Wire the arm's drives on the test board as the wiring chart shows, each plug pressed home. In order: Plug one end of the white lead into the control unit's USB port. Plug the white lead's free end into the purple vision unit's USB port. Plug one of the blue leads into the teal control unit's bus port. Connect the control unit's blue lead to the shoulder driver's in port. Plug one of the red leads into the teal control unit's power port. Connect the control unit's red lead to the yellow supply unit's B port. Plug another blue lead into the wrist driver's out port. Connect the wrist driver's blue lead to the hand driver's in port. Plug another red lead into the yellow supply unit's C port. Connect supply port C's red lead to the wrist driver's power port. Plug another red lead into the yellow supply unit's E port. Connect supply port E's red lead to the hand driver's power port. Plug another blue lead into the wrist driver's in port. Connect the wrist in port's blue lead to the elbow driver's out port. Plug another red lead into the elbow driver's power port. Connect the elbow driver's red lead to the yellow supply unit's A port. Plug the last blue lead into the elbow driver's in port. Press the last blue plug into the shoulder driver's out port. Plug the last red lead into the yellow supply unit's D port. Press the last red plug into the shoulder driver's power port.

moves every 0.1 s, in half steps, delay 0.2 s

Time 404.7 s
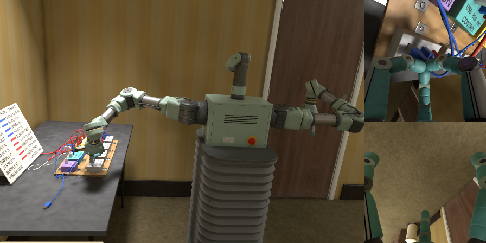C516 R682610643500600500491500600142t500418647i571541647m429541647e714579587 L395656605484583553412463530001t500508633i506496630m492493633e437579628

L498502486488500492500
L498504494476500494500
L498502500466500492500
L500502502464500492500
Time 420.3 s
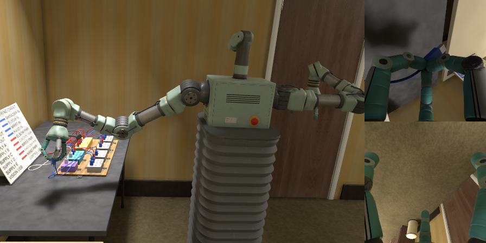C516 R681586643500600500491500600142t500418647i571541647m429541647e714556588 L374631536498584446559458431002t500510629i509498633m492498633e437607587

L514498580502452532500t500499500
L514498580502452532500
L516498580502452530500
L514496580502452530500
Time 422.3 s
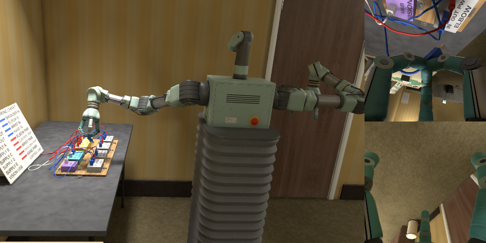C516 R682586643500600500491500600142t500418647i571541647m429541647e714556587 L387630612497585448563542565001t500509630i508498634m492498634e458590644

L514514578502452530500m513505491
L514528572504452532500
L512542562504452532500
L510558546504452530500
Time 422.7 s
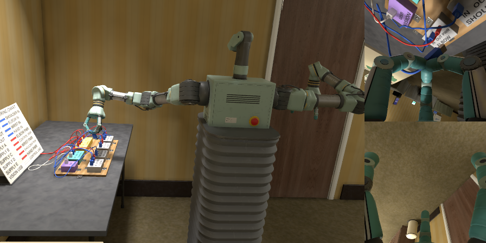C516 R682586643500600500491500600142t500418647i571541647m429541647e714556587 L390631627497585448530550581001t500509630i508498634m492498634e461584649

L506568532502456526500
L502570516502470518500t500498499i490503493m510503493
L500562506
L500540498
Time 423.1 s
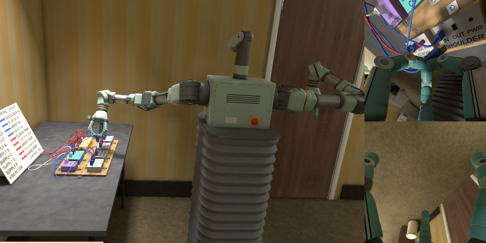C516 R682586643500600500491500600142t500418647i571541647m429541647e714556587 L392641637496586449495551586001t500509630i508498634m492498634e461585649

hold
hold
hold
hold
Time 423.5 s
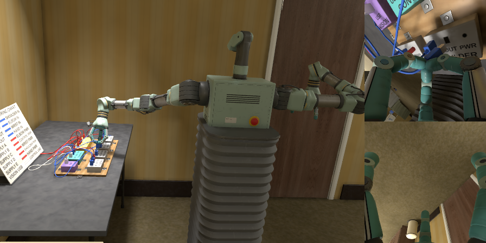C516 R682586642500600500491500600142t500418647i571541647m429541647e714556587 L392650638496586449488551585001t500509631i508498634m492498634e460589646

B501500500
L500498494 B502500500
L502498490 B504500500
L502498486500498500500 B505500500
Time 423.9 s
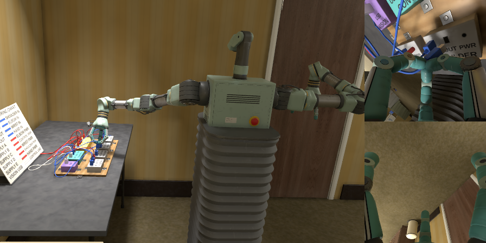C516 R682586643500600500491500600142t500418647i571541647m429541647e714556587 L392650638496586449488550586001t500509631i508498634m492498634e460589646

L502498484 B507500500
L502498480 B509500500
L502498476 B510500500
L504498474 B511500500
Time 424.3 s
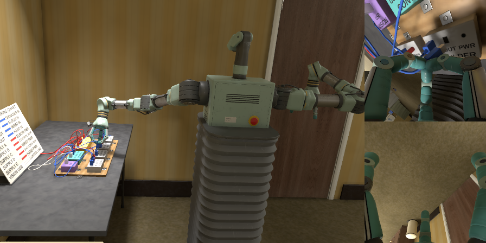C516 R681586645500600500491500600142t500418647i571541647m429541647e713556589 L392650638496586449488550586001t500509631i508498634m492498634e461590648

L504498470 B512500500
L504496468 B513500500
L504496466 B514500500
L504498464 B515500500
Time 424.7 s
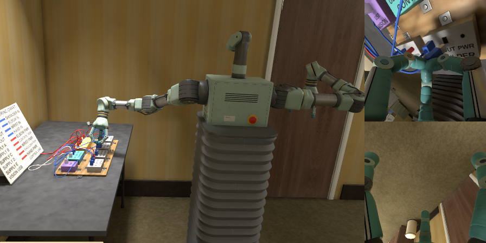C516 R681586649500600500491500600142t500418647i571541647m429541647e713556594 L392650639496586449487550586001t500509631i508498634m492498634e462592654

L504498462 B515500500
L504498460 B516500500
L504498460 B517500499
L504498460 B517500499
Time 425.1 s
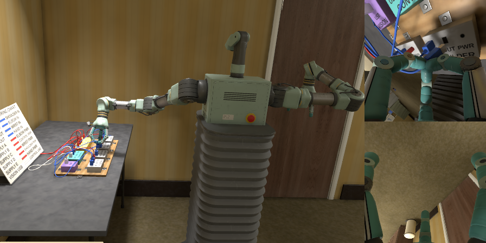C516 R680586656500600500491500600142t500418647i571541647m429541647e712556600 L392650639496586449488550586001t500509631i508498634m492498634e463594660

L504498460 B516500500
L504498458 B516500500
L504498458 B516500500
L504498462e504518490 B516500500
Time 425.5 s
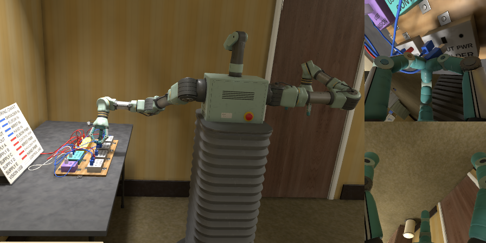C516 R680586663500600500491500600142t500418647i571541647m429541647e712556607 L392650639496586449488550586001t500509631i508498634m492498634e464597666

L504498464 B516500500
L504498464 B515500500
L504498466 B514500500
L504498466 B513500500
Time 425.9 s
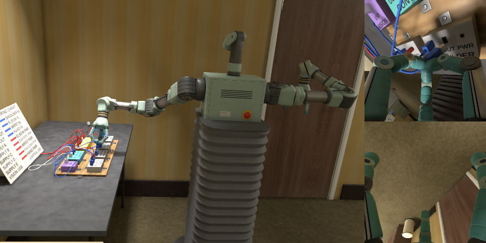C516 R679586670500600500491500600142t500418647i571541647m429541647e711556614 L392650639496586449488550586001t500509631i508498634m492498634e464600672

L502496470 B512500500
L502498472 B511500500
L502498476 B509500500
L502498480 B508500500
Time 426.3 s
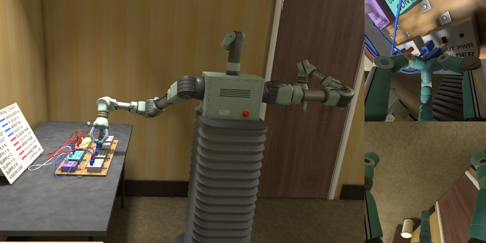C516 R679586675500600500491500600142t500418647i571541647m429541647e711556620 L392650639496586449488550586001t500509631i508498634m492498634e464602676

L502498482 B507500500
L502498484 B505500500
B503500500
L500498492
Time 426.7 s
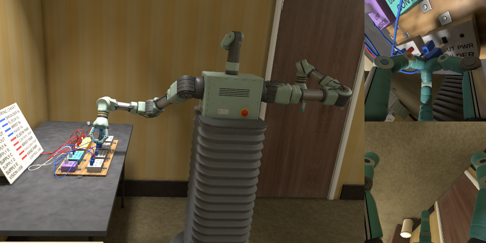C516 R678586679500600500491500600142t500418647i571541647m429541647e710556623 L392650639496586449488550586001t500509631i508498634m492498634e463603679

hold
hold
hold
hold
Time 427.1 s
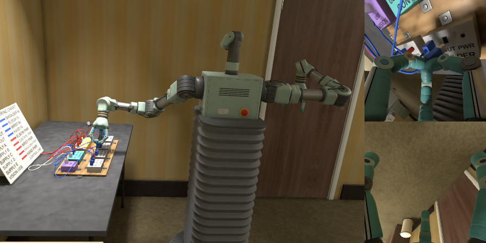C516 R678586680500600500491500600142t500418647i571541647m429541647e710556624 L392650638496586449488550586001t500509631i508498634m492498634e463604679

L500510502492498504500
L498522502482498506500
L498526502480498506500
L498520500486498504500
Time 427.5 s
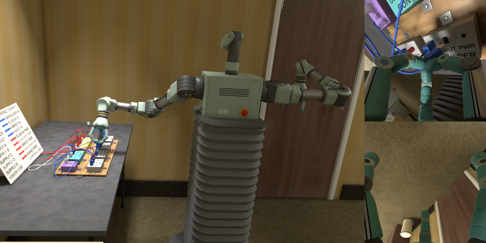C516 R678586680500600500491500600142t500418647i571541647m429541647e710556624 L392650638496585448487551585001t500509631i508498634m492498634e463604679

L500512498
L504508496496500502500
L504506494
L504506494
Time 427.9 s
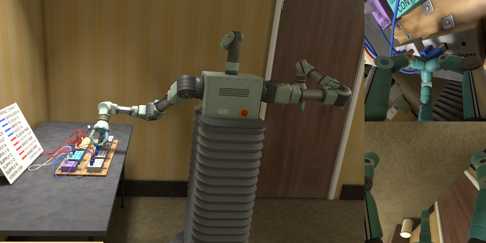C516 R678586680500600500491500600142t500418647i571541647m429541647e710556624 L392654639494580440484559579001t500509631i508498634m492498634e465608677

L504504494
L506504496
L504504494
L502506496502500498500
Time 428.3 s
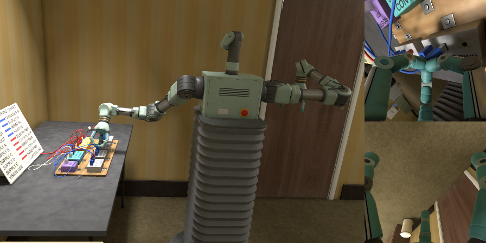C516 R678586680500600500491500600142t500418647i571541647m429541647e710556624 L392656638494579439484560579001t500509630i508498634m492498634e466609677

L496504500502500488500
L490502506502500480500t500497499i489504492m512504492
L486500512502500476500i488505491m513505491
L486502516504500478500
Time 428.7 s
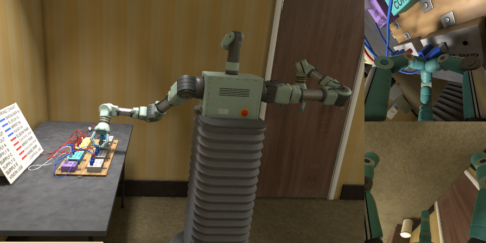C516 R679586680500600500491500600142t500418647i571541647m429541647e710556624 L393656637495579439485559579001t500509630i508497634m492498634e465609677

L488502516504500484500t500497498i487506490m513506490
L492504516506500490500
L496506512516502496500
L498506506528500502500
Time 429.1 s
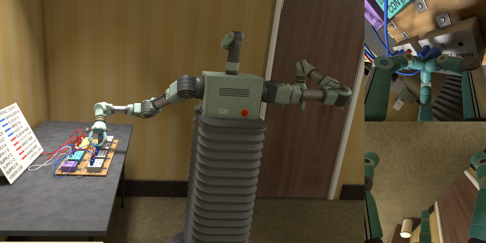C516 R679586680500600500491500600142t500418647i571541647m429541647e710556624 L391656639506580440493560579001t500508630i508497634m492497634e457603675

L500506500538500504500
L500504498542500506500i487505491
L500504498542502506500
L500504498542500506500
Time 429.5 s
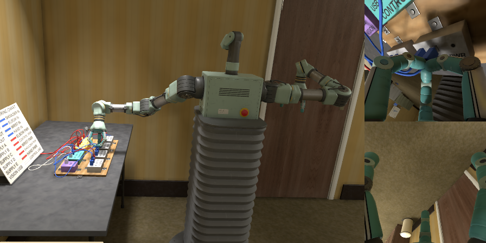C516 R678586680500600500491500600142t500418647i571541647m429541647e710556624 L390656641506587451493549587001t500508631i509498634m492498634e456601676

L500504498542500504500
L500506498542500504500
L500506498542502504500
L500506498540500506500
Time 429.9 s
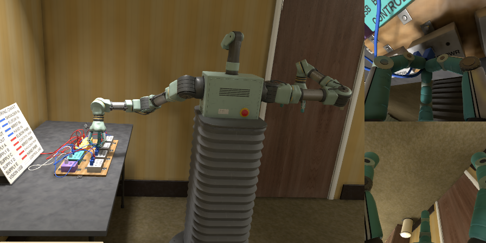C516 R679586680500600500491500600142t500418647i571541647m429541647e710556624 L390656641503597475492525597001t500508631i509498634m492498634e455597677

L500504500528500504500m514505491
hold
hold
hold
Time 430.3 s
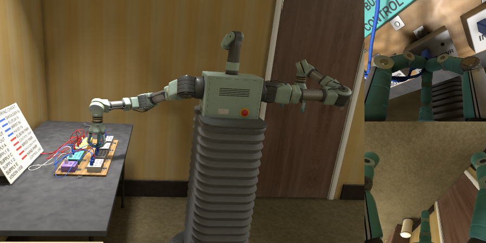C516 R679586680500600500491500600142t500418647i571541647m429541647e710556624 L390657641499600498491502600002t500509631i509498634m492498634e451593676

L500506504t500493495i483506487m517507487
L500508506t500492495i482507486m518507486
L500510504i481507486
L500512504m519508485
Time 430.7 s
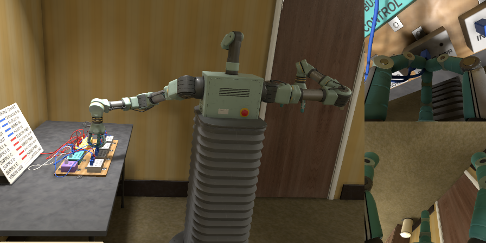C516 R679586680500600500491500600142t500418647i571541647m429541647e710556624 L390657641499600500492500600002t500509631i509498634m492498634e451593676

L500516504
L500522504
L500526504e506520494
L500526502
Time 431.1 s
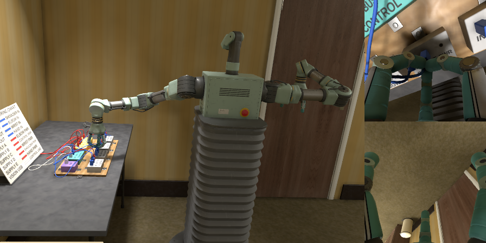C516 R679586680500600500491500600142t500418647i571541647m429541647e710556624 L390657642499600499491501600002t500508631i509498634m492498634e451593676

L500526502
L500530502
hold
L500528504
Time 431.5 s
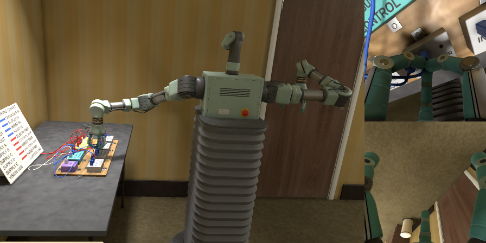C516 R679587680500600500491500600142t500418647i571541647m429541647e710556624 L390658642499600499491501600002t500509631i509498634m492498634e452595675

L500520504
L500512504i481507486m519507486
L500510502t500496497i487504490m512504490
Lt500505500i499497496m501497496
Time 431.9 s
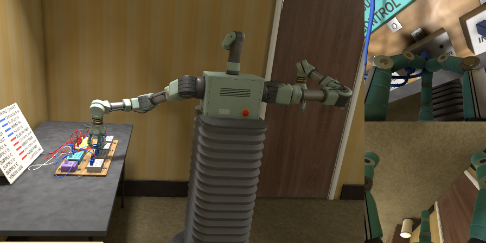C516 R679587680500600500491500600142t500418647i571541647m429541647e710556625 L390658642499600499491501600002t500509630i509498634m492498633e451595675

L500510502t500511502i507493499m492492499
Lt500512503i509492500m491491500
Lt500507502i509492502m490493502
Lm494496502
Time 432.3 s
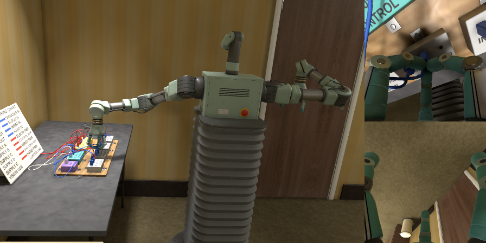C516 R678586680500600500491500600142t500418647i571541647m429541647e710556624 L390659642499600500492500600007t500513631i510496631m490496631e452595675

hold
Li500500501m500500501
Li499501500m501501500
hold
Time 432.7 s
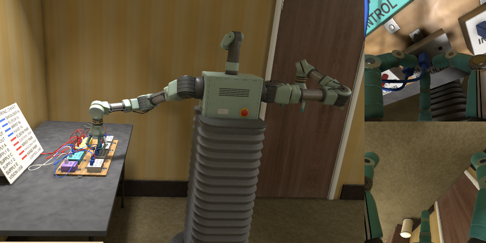C516 R678586680500600500491500600142t500418647i571541647m429541647e710556624 L390660642500600500492500600027t500521633i519488633m482489633e452595675

hold
L500460498
L500424498
L500396498
L502392498
L502402498e490446514
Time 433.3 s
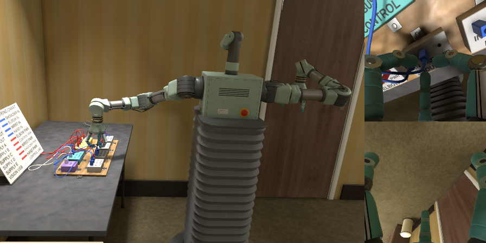C516 R678586680500600500491500600142t500418647i571541647m429541647e710556624 L390654642499600500492500600025t500521633i518489633m482490633e451591677

L500422498e492456510
L500454498
hold
L500494498
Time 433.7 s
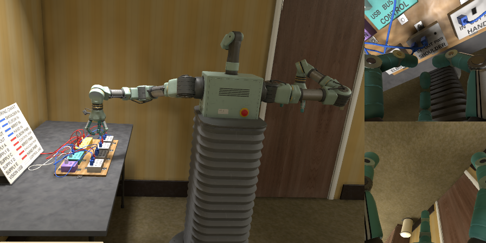C516 R678586680500600500491500600142t500418647i571541647m429541647e710556624 L391636642499600500492500600025t500521633i518489633m482490633e449581680

hold
hold
hold
B504503500
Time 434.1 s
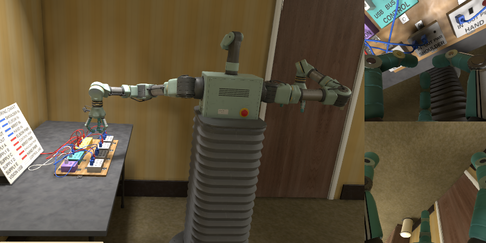C516 R678586680500600500491500600142t500418647i571541647m429541647e710556624 L390634642500600500492500600025t500521633i518489633m482490633e449579680

B512508500
B520514500
B527520499
B535526499
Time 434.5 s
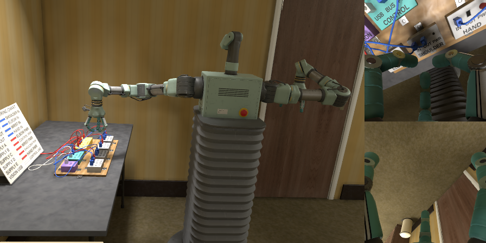C516 R677586682500600500491500600142t500418647i571541647m429541647e709556626 L389633644499600500492499600025t500521633i518489633m482490633e447579682

B542530500
B546534500
B550537499
B553539499
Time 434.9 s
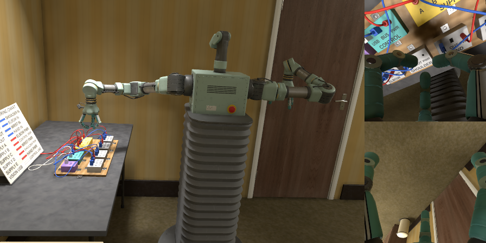C516 R663586697500600500491500600142t500418647i571541647m429541647e697556640 L375634660500600500492500600025t500521633i518489633m482490633e435579696

B555540499
B556540499
B555539499
B553538500
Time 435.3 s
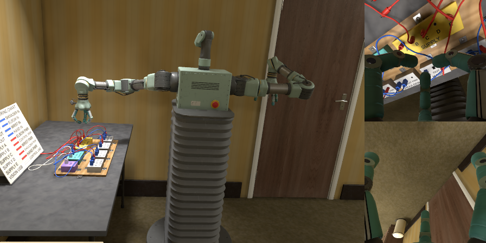C516 R644586718500600500491500600142t500418647i571541647m429541647e678556660 L356634682500600500492500600025t500521633i518489633m482490633e417579717

B549536500
B545533499
B539529499
B533524500
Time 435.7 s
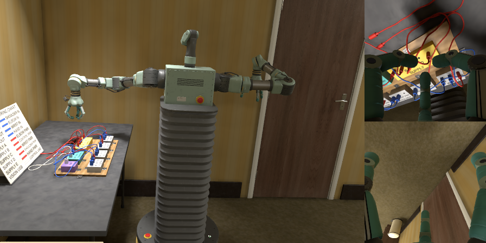C516 R626586740500600499491501600142t500418647i571541647m429541647e660556681 L338634704500600500492500600025t500521633i518489633m482490633e399579739

B525518500
B518512499
B509507500
hold
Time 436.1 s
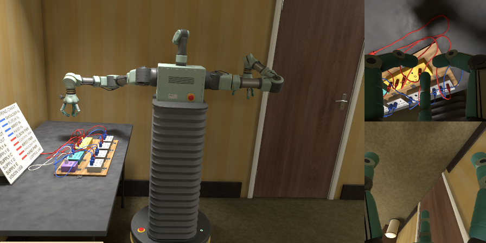C516 R615586752500600499492501600142t500418647i571541647m429541647e648556694 L327634716500600500492500600025t500521633i518489633m482490633e387579752

hold
hold
hold
hold
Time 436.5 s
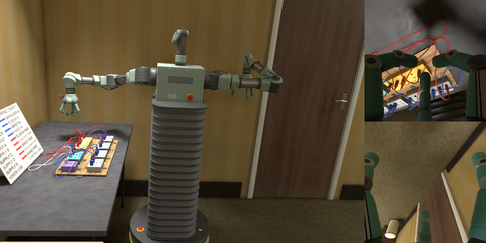C516 R615586752500600500492500600142t500418647i571541647m429541647e646556696 L327634716500600500492500600025t500521633i518489633m482490633e385579755

hold
hold
hold
hold
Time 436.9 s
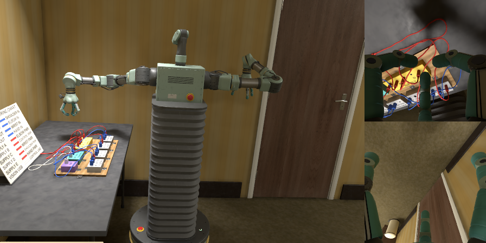C516 R615586753500600499492501600142t500418647i571541647m429541647e646556697 L326634717500600500492500600025t500521633i518489633m482490633e385579755

hold
hold
hold
L508498464492484500500
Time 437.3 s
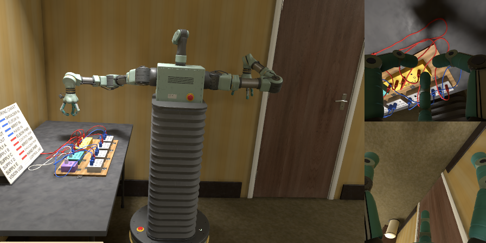C516 R615586752500600500492500600142t500418647i571541647m429541647e646556697 L327634717500600500492500600025t500521633i518489633m482490633e385579755

L518498428482466500500
L526498396476450502500
L530498384472444502500
L532498378470442506500e492542474
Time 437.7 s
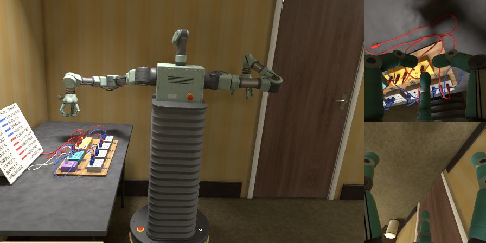C516 R615586753500600500492500600142t500418647i571541647m429541647e646556697 L328634709500600493480507598025t500521633i518489633m482490633e385580754

L532500378468442508500e494550470
L532510380468444512500e496556466
L528522386468444514500e500558466
L524552402468444516500e514572468
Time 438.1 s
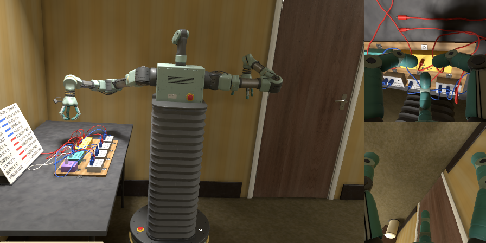C516 R615586752500600500492500600142t500418647i571541647m429541647e646556697 L334634687502597475445522581025t500520633i518489633m482490633e383587749

L520578424468446518500
L514598454470452520500
L506600478472458520500
L502590494482474514500
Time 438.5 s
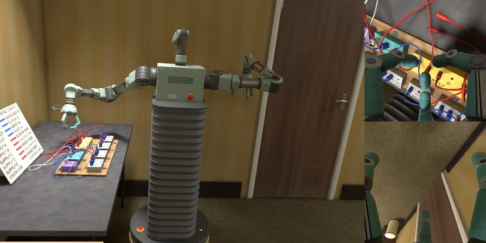C516 R615586752500600500492500600142t500418647i571541647m429541647e646556697 L338645669504590457419528551025t500520633i518489633m482490633e384599743

L502572498492488506500
L502544498
L500518498
hold
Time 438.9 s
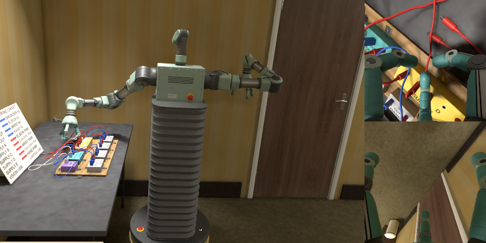C516 R615586753500600500492500600142t500418647i571541647m429541647e646556697 L339660667505586449410526535025t500520633i518489633m482490633e391609741

hold
hold
L486500510500498500500
L472504522500494500500
L464506530500492500500
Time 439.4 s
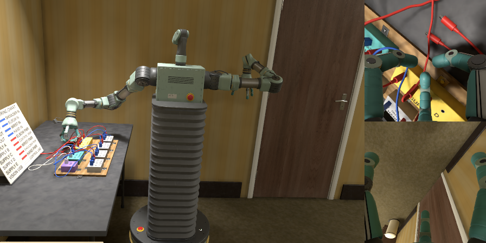C516 R615586752500600500492500600142t500418647i571541647m429541647e646556697 L339662667504586449410526535025t500520633i518489633m482490633e391610740

L464510530500492500500e484490492
L470520522500494500500
L478530514500494500500
L488540504
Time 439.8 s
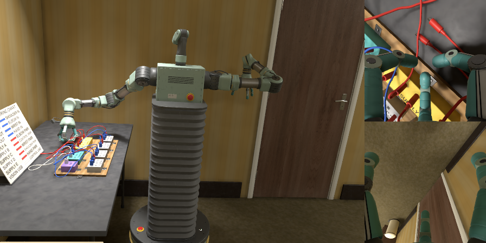C516 R615586752500600500492500600142t500418647i571541647m429541647e646556697 L333663672507586449409526531025t500520633i518489633m482490633e388608740

L496544496502496500500
L502544486
L504540480
L504528470500500502500
